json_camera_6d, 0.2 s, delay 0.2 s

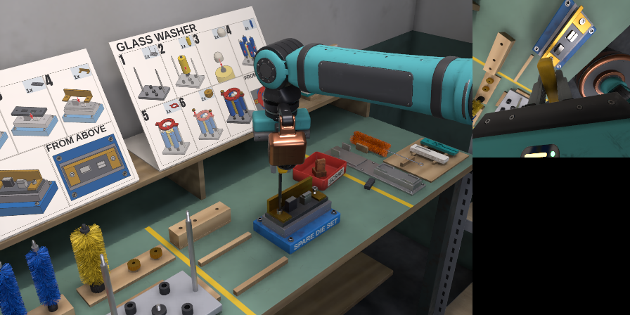R 93 18 1081, 3 86 50, 100 -5 3, 19. Camera 749, -4 -87 -50
{"arm": {"position": [0.093, 0.018, 1.081], "rotation": [-0.049, -0.499, 0.865, 0.998, -0.054, 0.026], "gripper": 0.019}}

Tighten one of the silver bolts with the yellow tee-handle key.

{"arm": {"position": [0.092, 0.022, 1.084], "rotation": [-0.060, -0.495, 0.867, 0.998, -0.062, 0.034], "gripper": 0.000}}
